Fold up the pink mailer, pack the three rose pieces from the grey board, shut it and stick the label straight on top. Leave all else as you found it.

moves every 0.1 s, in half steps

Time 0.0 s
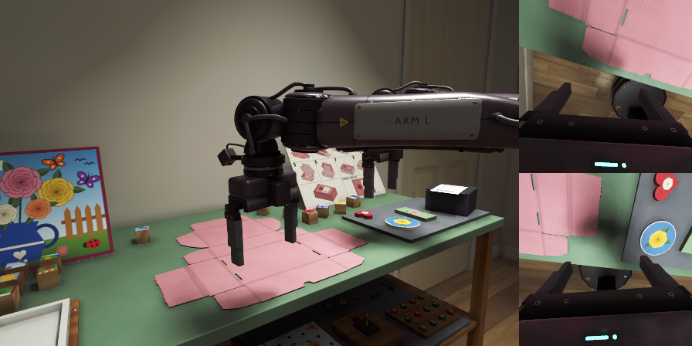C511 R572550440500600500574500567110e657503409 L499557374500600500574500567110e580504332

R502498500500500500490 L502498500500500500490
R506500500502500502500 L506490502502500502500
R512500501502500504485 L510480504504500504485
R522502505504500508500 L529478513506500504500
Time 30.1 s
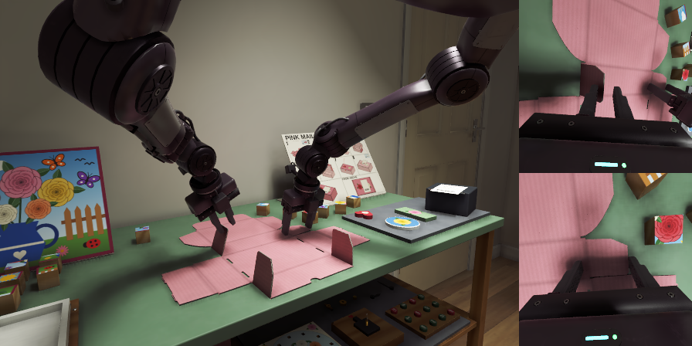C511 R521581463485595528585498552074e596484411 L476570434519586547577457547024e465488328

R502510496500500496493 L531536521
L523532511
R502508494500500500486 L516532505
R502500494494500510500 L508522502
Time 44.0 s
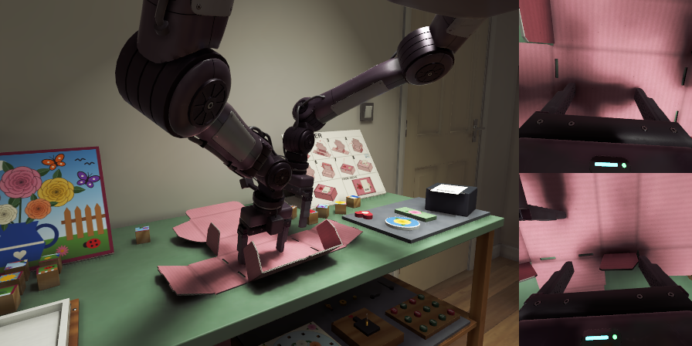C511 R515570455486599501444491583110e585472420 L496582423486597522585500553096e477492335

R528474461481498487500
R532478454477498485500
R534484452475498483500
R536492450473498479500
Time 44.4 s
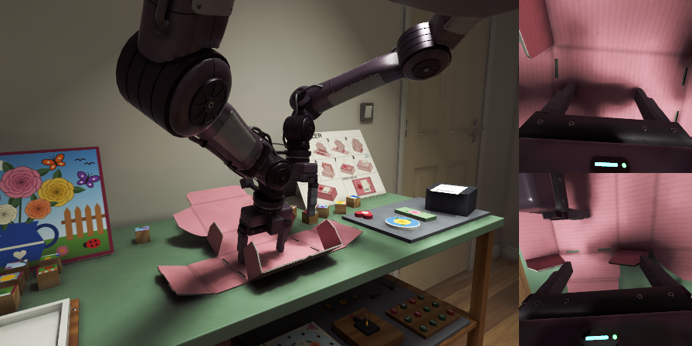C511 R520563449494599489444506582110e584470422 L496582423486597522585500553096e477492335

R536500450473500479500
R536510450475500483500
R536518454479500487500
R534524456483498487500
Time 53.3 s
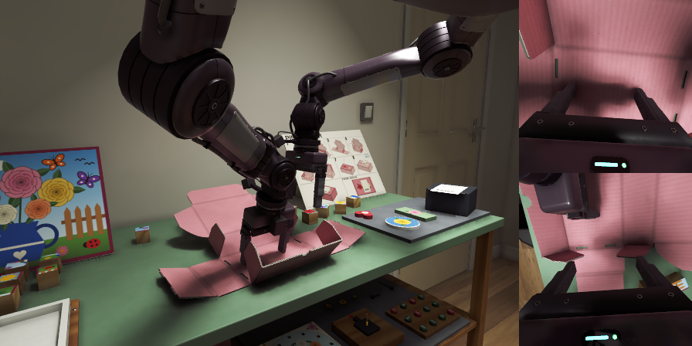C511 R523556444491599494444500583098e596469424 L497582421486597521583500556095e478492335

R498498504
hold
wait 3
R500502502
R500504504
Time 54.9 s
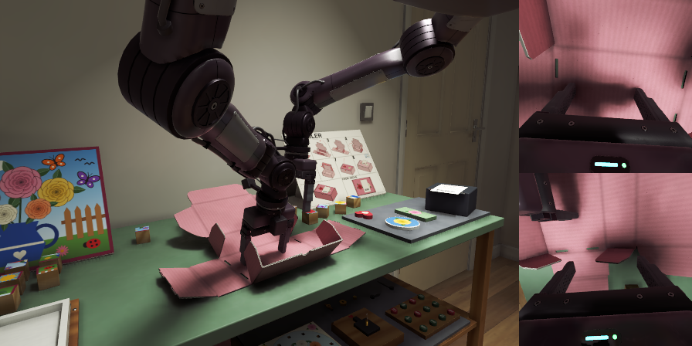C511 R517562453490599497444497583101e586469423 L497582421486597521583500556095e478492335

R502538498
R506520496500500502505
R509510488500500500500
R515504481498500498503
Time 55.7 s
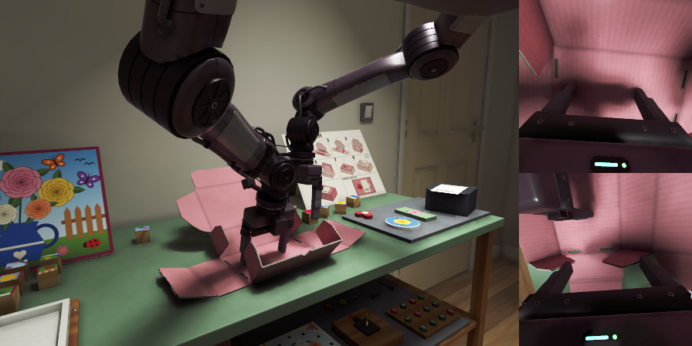C511 R522564446494599489445506583109e587470422 L497582421486597521583500556095e478492335

R528502463479498485500
R526508465479500487500
R526514467483500489500
R527518469
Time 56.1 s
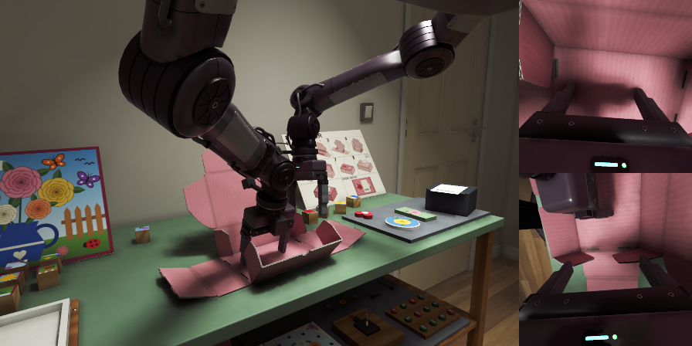C511 R526562439501598479445518582108e585470422 L497582421485597522583500556095e478492335

R525522473492500494500e504502502
R521524477e504498502
R517524483e504502498
R515524485496500496500e504506498
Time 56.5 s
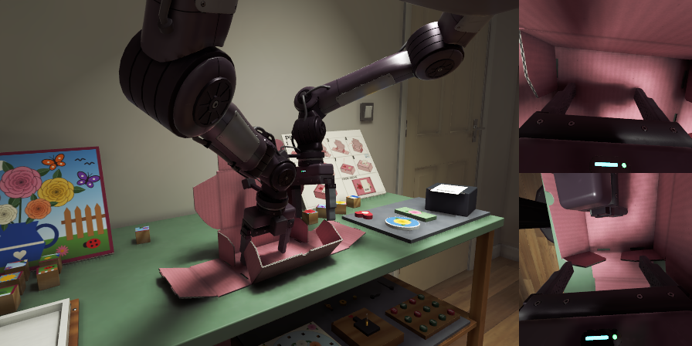C511 R529564434501598478445519581107e590471422 L497582421485597522583500556095e478492335

R512520491e498504498
hold
hold
R510524496502500498496
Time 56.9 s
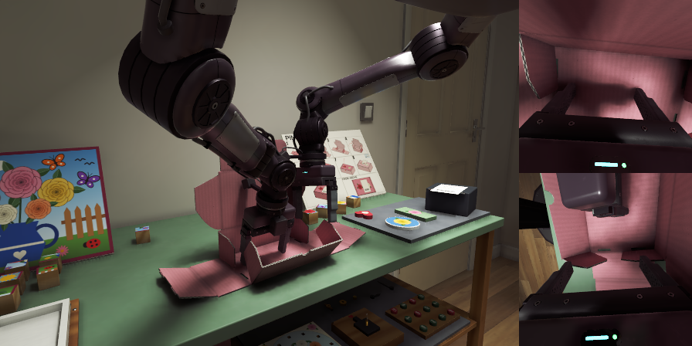C511 R529564434500598479445517582108e592471423 L497582421485597522583500556095e478492335

R510528496508500502487
R510528498504500502500
R506528502500500500476 L498522498500500500493
R502528504 L498510498
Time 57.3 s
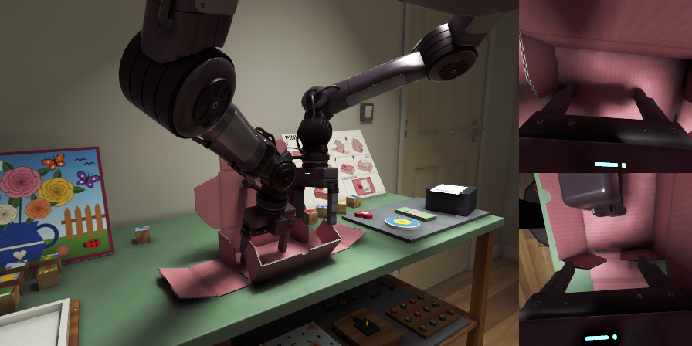C511 R530565434497599484444512582096e596471423 L497582421485596522583500556095e478492335

R500532506500500498478 L498492498498500500479e492498498
R500532506 L498458500e488498493
R504530502506500500490 L498424498502500500473e487500481
R502532504508502504500 L493408488504500498500e487506471
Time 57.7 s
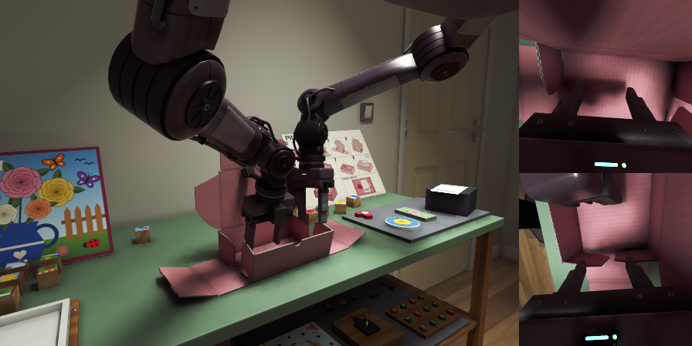C511 R528566437498599483444512582061e593471423 L497573421486597521583500556060e476492332

R502530502508502504495 L477408481504500496484
R500534504512500505500 L448436466506500496500
R500534504514500507500 L424466453506500496484
R500534504510500506500 L411488444508500494500
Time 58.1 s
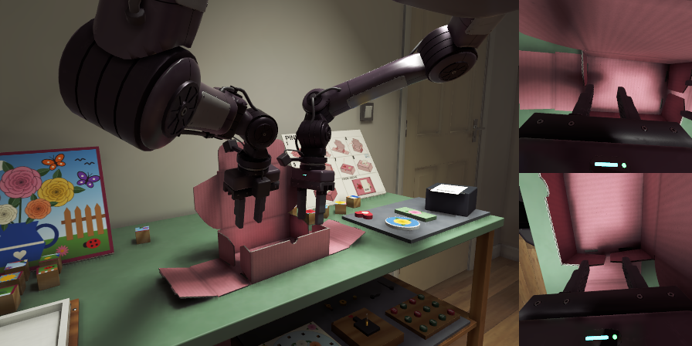C511 R527566438492599492444503583053e598472423 L487558414489596526583495555030e470494320

R502536500506500502500 L409500444510498492485
L407504444510498492500e444472420
L409508446510500492484
L414518448510500492500
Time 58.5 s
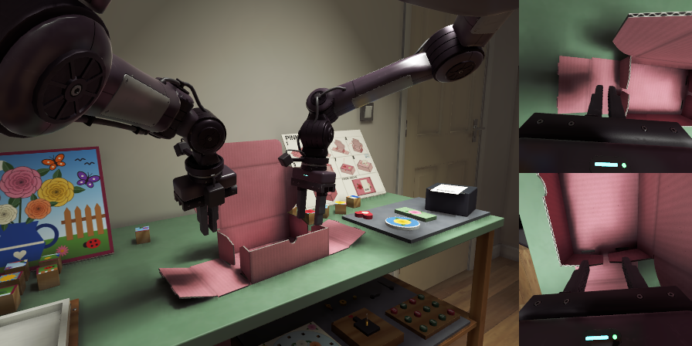C511 R527567439490599495444498583053e599472422 L467558401494594533582485555001e458488302

L418532452510500494500
L424550457508500494500
L432566463508500494500
L451572476508500494500
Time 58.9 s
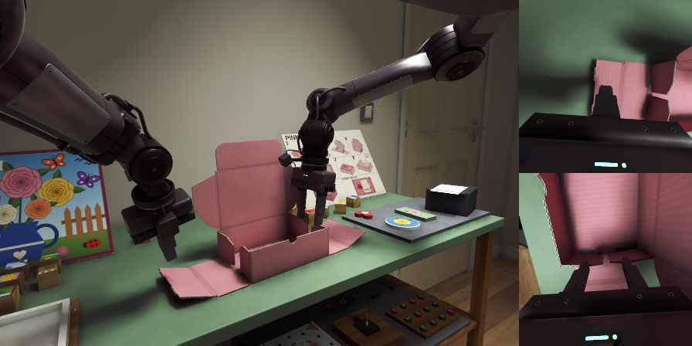C511 R527567439490599496444498583053e600472422 L451569391500592540581477554000e454484291

L471572485
L488556495502500498500
L498536500
L500518504
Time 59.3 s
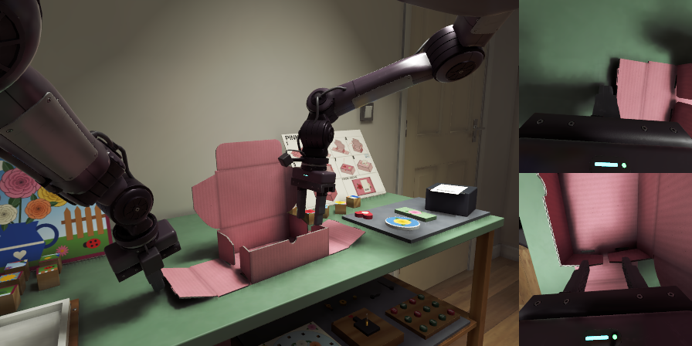C511 R527567439490599496444498583053e600472423 L447581389502591542581474553000e456486292

hold
hold
L500500502
R504536498496500498495
R506536496494502496500
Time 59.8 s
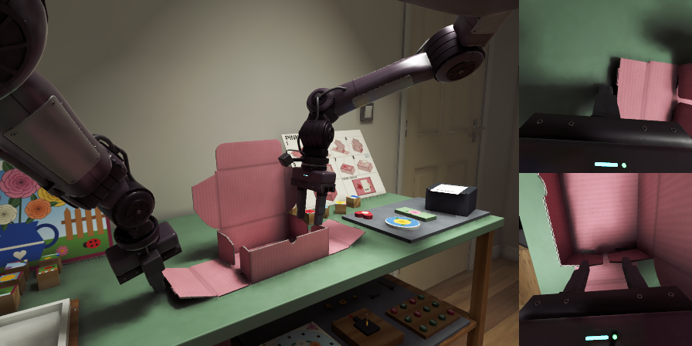C511 R527567439490599495444498583053e600472423 L447581389502591542581474553000e457486292

R506536496494502494500
R508536496494500494500
R508538496492500494500
hold
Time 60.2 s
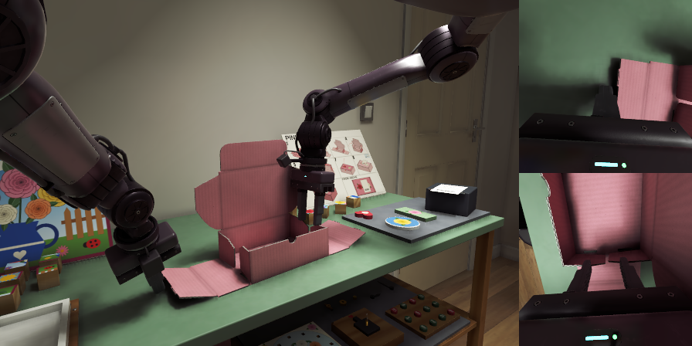C511 R527567438492599491444503583046e597472422 L447581389502591542580474553000e457486292

R506532498
hold
hold
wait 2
L508498508500498502510
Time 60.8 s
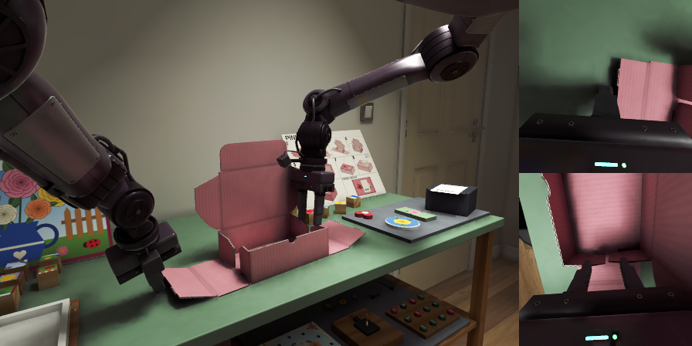C511 R527567438492599491444503583046e597472422 L447581389501591542580474554000e457486292

L517496511500498500515
L516488509500498498500
L510474510502500496530
L525458519508502490500
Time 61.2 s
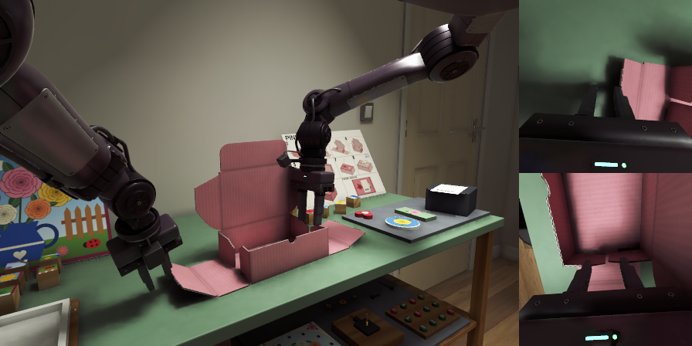C511 R527567438493599492444503583046e597472422 L448576390502590543579472554029e456485291

L537446526509500488520
L541440530e492492492
L546438534504500498514
L552448538506498502500
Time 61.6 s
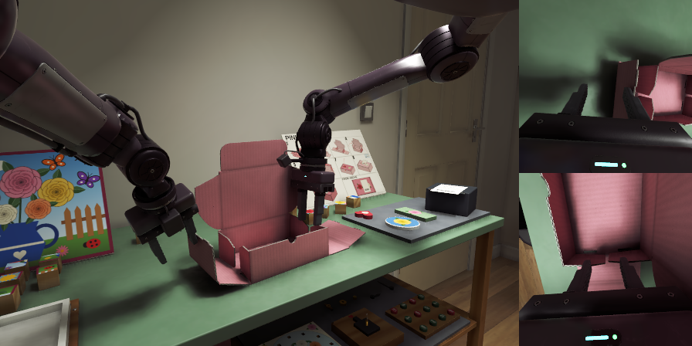C511 R527567438492599491444503583046e597472422 L457563396506588547578466553057e455484290

L556460541506496504506
L562476545506498504500
L566492549506498504500
L570510551506498506500
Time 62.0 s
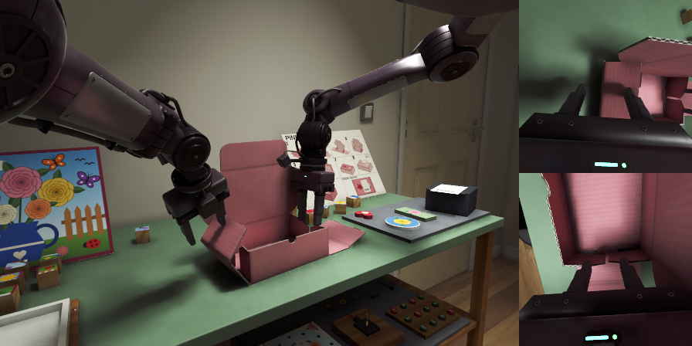C511 R527567438492599491444503583046e597472422 L471559405502586552578466553063e459488293

L568520549508498506500
L558528539506496504500
L543532528506496506500
L525534517506498508500
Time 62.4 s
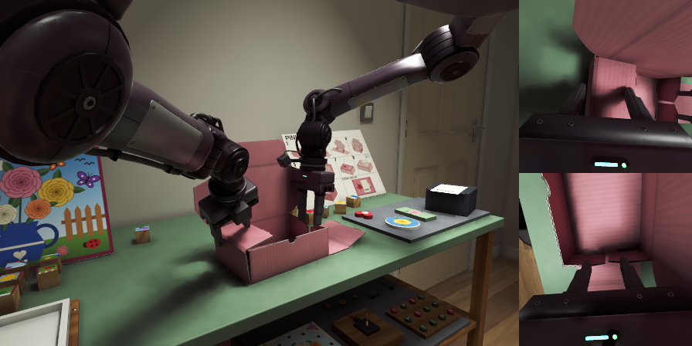C511 R527567438492599491444503583046e597472422 L482565413497582557578466553063e466493298

L510536508504498508496
L502534502499498516500e503502516
L496532498491498524490
L492530496485500529500
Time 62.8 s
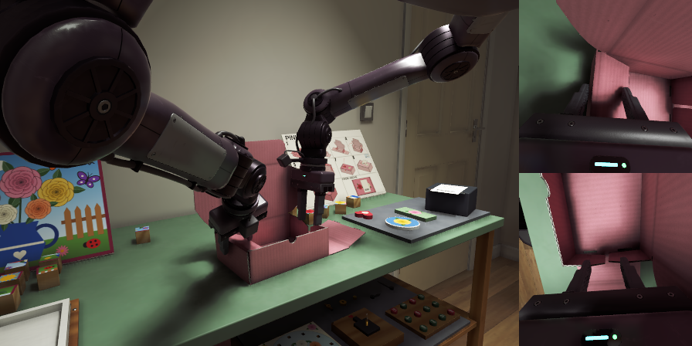C511 R527567438492599491444503583047e597472422 L482571413485582555581478555053e467494301

L490528494481500531493
L490526492481500527500
L492522496485500519495
L494520498490500510500
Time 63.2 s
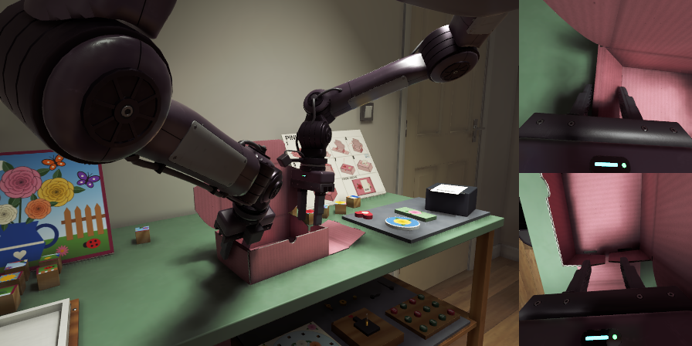C511 R527567438492599491444503583047e597472422 L481575412471584546583498556042e468495309

L494522496494500506500
L492522496
L490518496
L492512498
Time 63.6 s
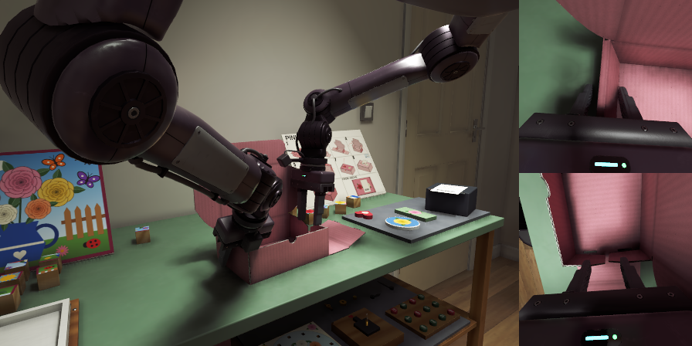C511 R527567438492599491444503583047e597472422 L480579411469584545583500556042e469495310

hold
hold
L498502502500500500467
hold
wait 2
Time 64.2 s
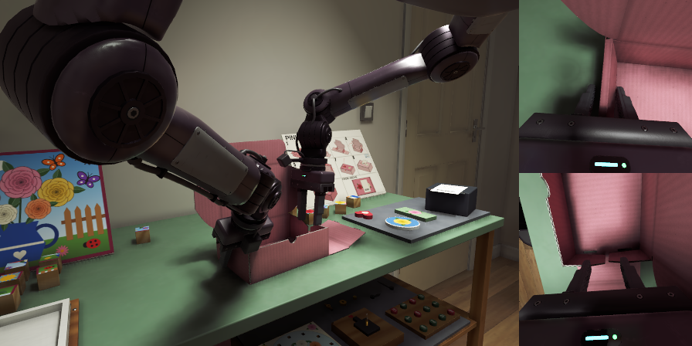C511 R527567438492599491444503583047e597472422 L480579411470584545583500556026e469495310

hold
hold
L502500504500500502497
L502500504
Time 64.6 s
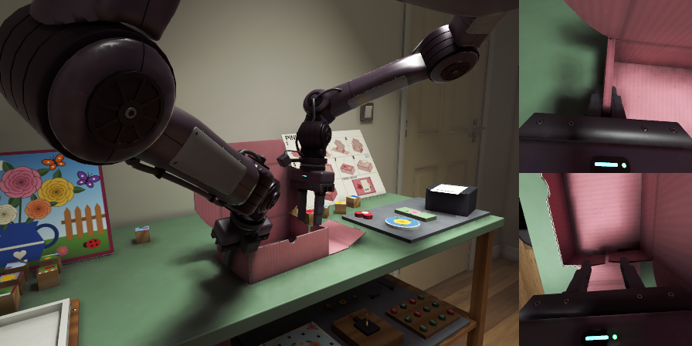C511 R527567438492599491444503583047e597472422 L479579411470584545583500556009e469495310

hold
L502504506502498504500
L500508508506498506500
L498512510512498507500
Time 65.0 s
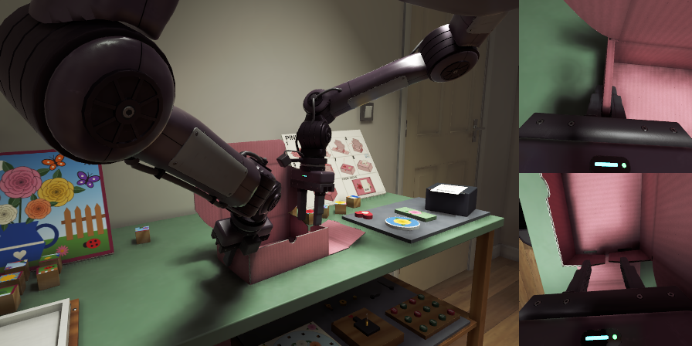C511 R527567438492599491444503583047e597472422 L479579411468582547583500556009e469495310

L497518512515500511500
L497522512515500511500
L496524510513498511500
L496526510
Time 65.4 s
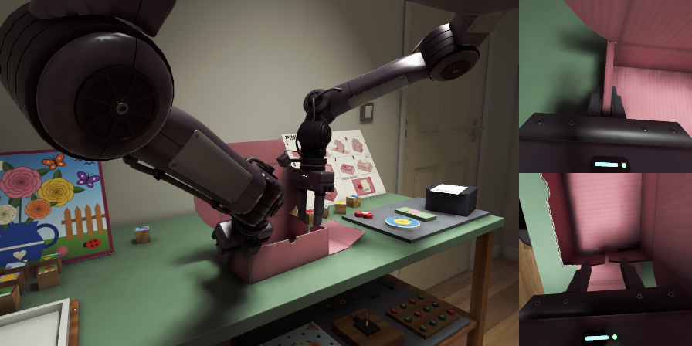C511 R527567438492599492444503583047e596472422 L479579412466579551583500556009e468494311

L498526508508498508500
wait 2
L498528508
L498530508
L496534508
L496536506
L496538506
L494540506
hold
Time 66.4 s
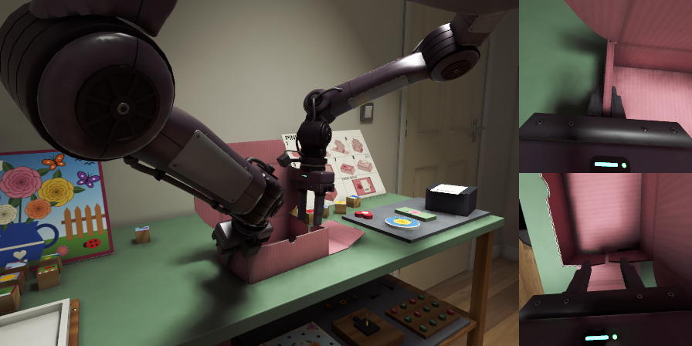C511 R527567438492599492444502583047e596472422 L479579412466579551583500556009e468494311

hold
L496536504504498506505
L498530502500498502508
L500522500496498498500e502500508
L502514500492498496500
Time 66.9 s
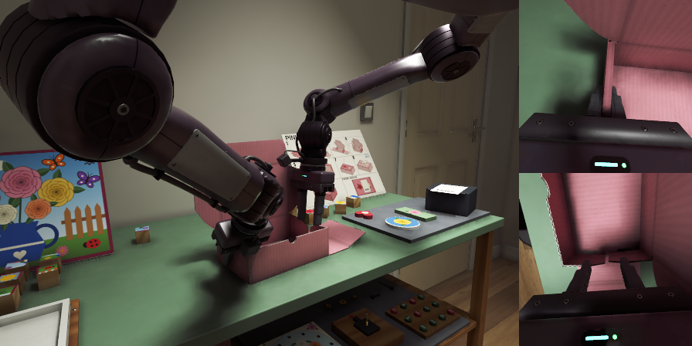C511 R527567438492599491444503583047e597472422 L479579412467580549583500556012e468494310

L504506500492498496500
L504500502494498498490
L502500502496500500500
hold
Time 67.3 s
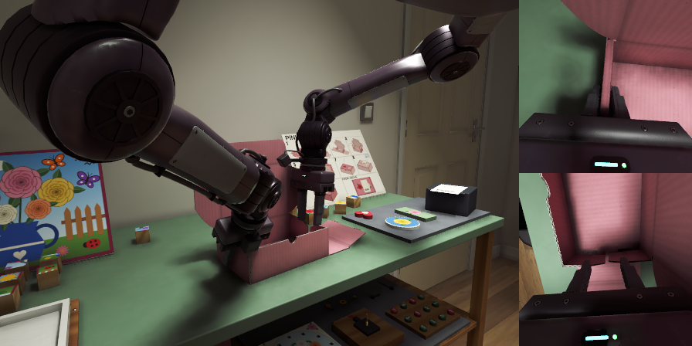C511 R527567438492599491444503583047e597472422 L480579411469584545583500556017e468495310

hold
hold
hold
hold
L500504502502498502497
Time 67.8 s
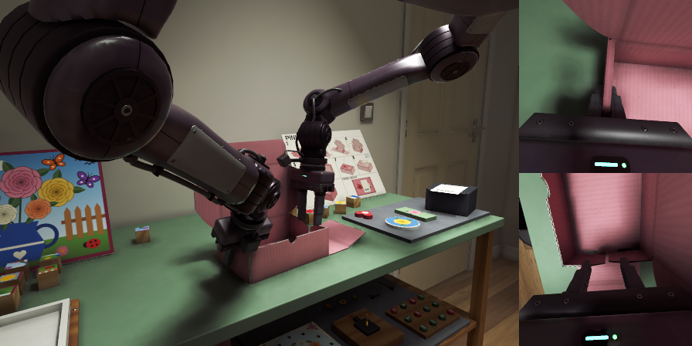C511 R527567438492599491444503583047e597472422 L479579411469584545583500556009e468494310

L500506504506498504500
L498512506510498508500
L498518508513500511504
L496524508517498513500
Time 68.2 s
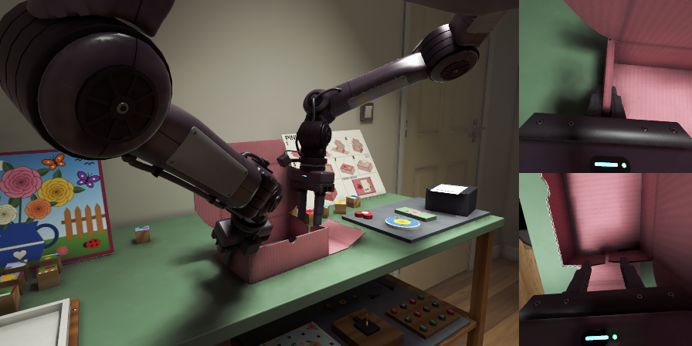C511 R527567438492599491444503583047e597472422 L479579411468581548583500556009e468494311

L494528510519498515500
L494532508519498515500
L494534508519498513500
hold
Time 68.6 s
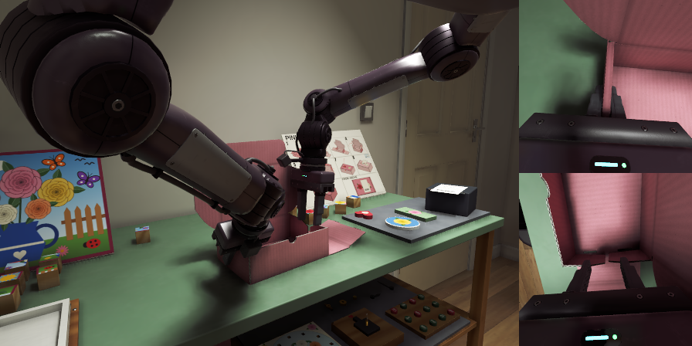C511 R527567438492599492444502583047e596472422 L479579412465578552583500556009e468494311

L496536506515498511500
hold
hold
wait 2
R508534498498500496503 L498534504508498508510
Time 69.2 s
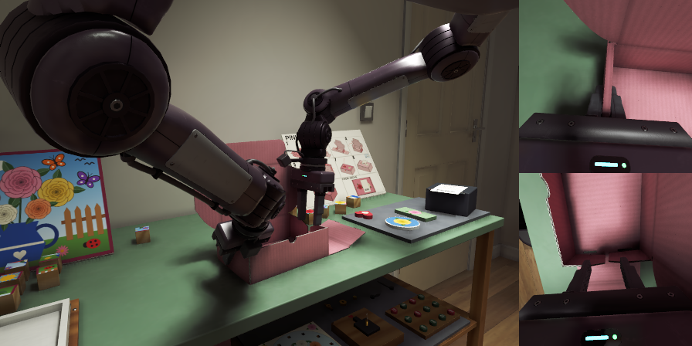C511 R527567438492599492444502583047e596472422 L479578412465577553583500556009e467494311

R508534498498500496504 L500528502502498504506
L502520500494498498500
R508534498498500498506 L504512498490498494500
L504506498490498494500
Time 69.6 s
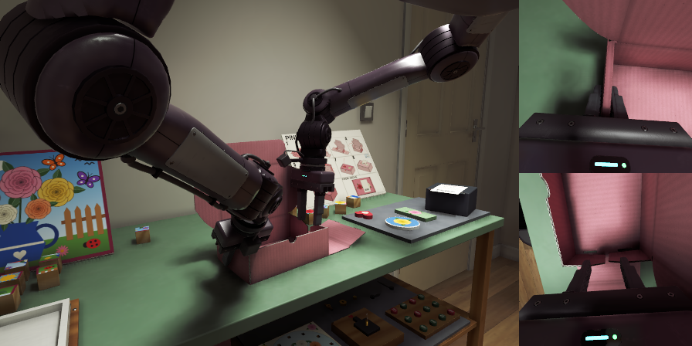C511 R527567438492599491444503583048e597472422 L479579411468582548583500556019e468494310

L504502500494498496500
L500500502
R508534500
hold
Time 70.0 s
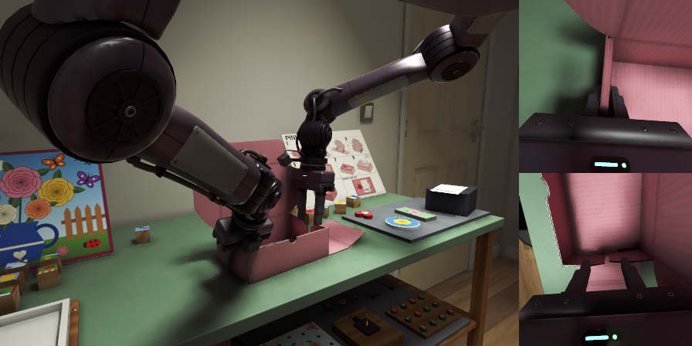C511 R527567438492599491444503583049e597472422 L480579411469584545583500556015e469495310

hold
L498502502498500500500
hold
R500502502500500500500
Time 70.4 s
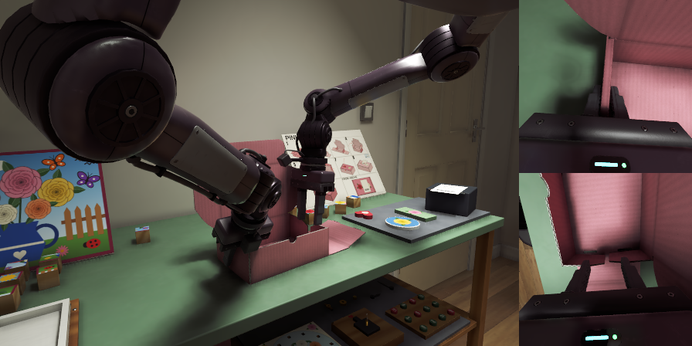C511 R527567438492599491444503583049e597472422 L480579411469584545583500556015e469495310

hold
hold
hold
hold
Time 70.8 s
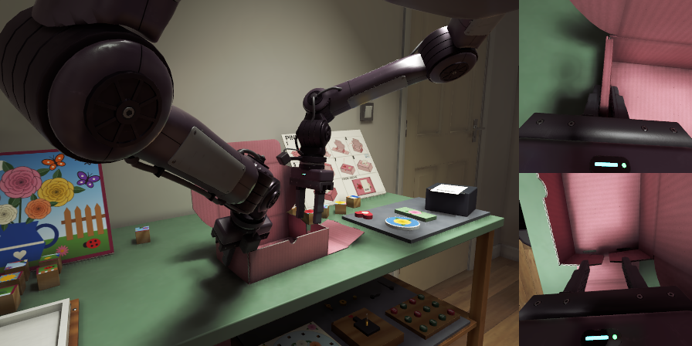C511 R526566439491599491444502583053e598472423 L479579412469584545583500556015e468495310

R502498498500500500500
hold
hold
hold
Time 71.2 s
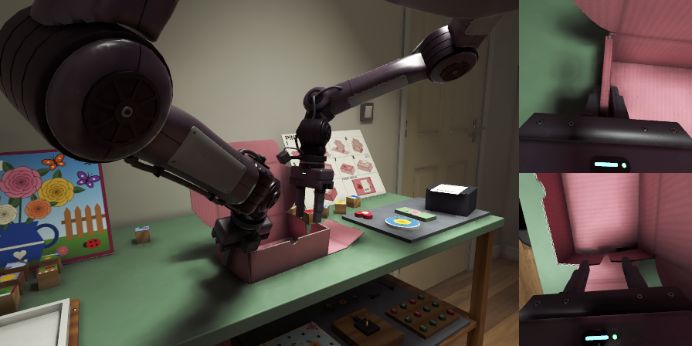C511 R526566439491599492443502582053e599471423 L479579411469584545583500556015e468495309

R502498498500500500500
hold
hold
hold
hold
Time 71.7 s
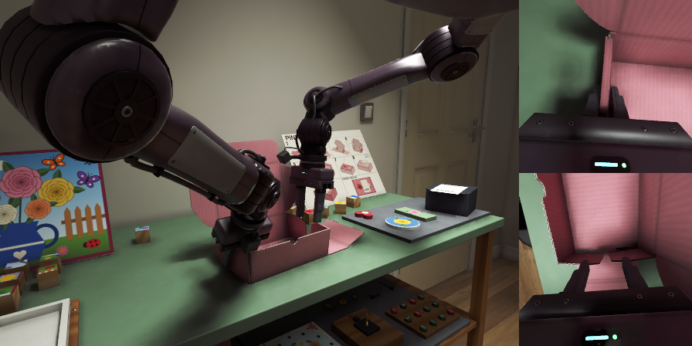C511 R526565439491599492444502582053e599471423 L479579411469584545583500556015e468495309

R502510496500500498503
R508532492500502496500
R512542491498502496500
R512542491
